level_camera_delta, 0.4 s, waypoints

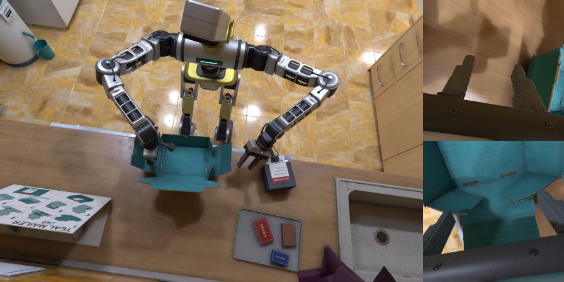R -180 1018 349, 0 100 0, -5 0 -100, 110. L 201 1048 309, -46 75 -48, -87 -50 4, 50. Base. Camera 1120, 5 93 37, 100 -5 0

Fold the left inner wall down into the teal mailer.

R500520500 L491501500500500503500 B500500500
